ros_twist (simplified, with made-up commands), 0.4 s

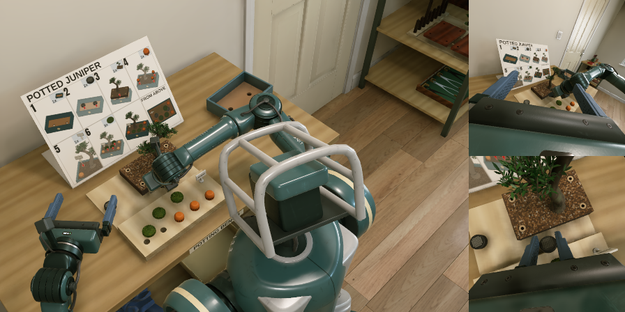R 502 -25 879, 51 -21 -84, -18 -98 13, 32. L 404 230 1106, 66 -75 -7, -75 -66 4, 110. Base. Camera -284 447 1957, 48 -47 -74, -70 -72 0

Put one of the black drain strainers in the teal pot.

right_twist: {linear: {x: 0.021, y: -0.189, z: 0.087}, angular: {x: 0.03, y: -0.21, z: 0.13}}
right_gripper: {position: 0.030}
left_twist: {linear: {x: 0.000, y: 0.000, z: 0.000}, angular: {x: 0.00, y: 0.00, z: 0.00}}
left_gripper: {position: 0.110}
cmd_vel: {linear: {x: 0.000, y: 0.000}, angular: {z: 0.000}}
